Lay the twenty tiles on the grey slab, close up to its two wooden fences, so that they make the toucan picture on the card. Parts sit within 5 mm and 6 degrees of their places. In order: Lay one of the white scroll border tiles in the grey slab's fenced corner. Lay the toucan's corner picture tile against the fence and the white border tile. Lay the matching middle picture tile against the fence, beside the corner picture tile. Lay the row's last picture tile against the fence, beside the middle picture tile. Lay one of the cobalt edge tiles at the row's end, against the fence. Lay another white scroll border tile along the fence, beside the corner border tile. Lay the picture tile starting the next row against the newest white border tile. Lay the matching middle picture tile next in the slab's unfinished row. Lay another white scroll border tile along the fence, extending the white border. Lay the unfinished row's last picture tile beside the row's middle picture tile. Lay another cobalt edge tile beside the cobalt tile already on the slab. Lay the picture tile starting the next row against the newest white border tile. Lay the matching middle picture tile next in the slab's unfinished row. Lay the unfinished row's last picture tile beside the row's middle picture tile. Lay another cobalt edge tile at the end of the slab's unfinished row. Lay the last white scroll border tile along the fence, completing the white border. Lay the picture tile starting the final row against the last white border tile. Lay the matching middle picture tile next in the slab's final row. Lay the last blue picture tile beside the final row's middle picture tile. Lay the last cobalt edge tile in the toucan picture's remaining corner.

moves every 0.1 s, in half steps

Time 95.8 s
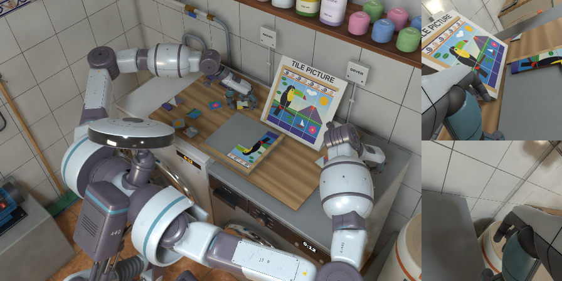C547 R608794472500600500599500512037t523518642i523597643m509554593e559759357 L509809587506600498402506518042t522485649i522399650m508446592e367753600

L512526609503470508500e516496500
L509528590503476506500e516500502
L508526566503482504500e514500500
L503518536503490504500
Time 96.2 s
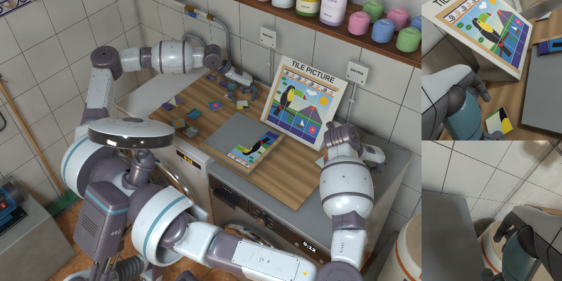C547 R608794472500600500599500512037t523518642i523597643m509554593e559759357 L511814604502600499400502503042t522485649i522399650m508446592e370753600

L502510514502496502500
L500502502
hold
hold
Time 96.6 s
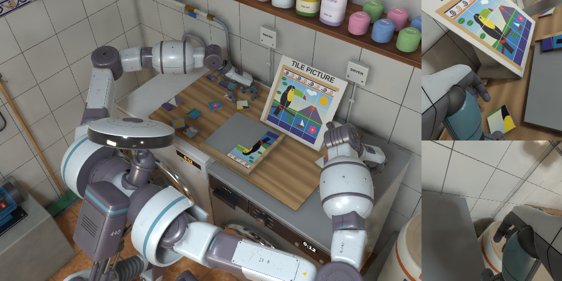C547 R608794472500600500599500512037t523518642i523597643m509554593e559759357 L511815604502600500400501502042t522485649i522399650m508446592e370753600

L496514501
L492526501
L492534501
L496528503
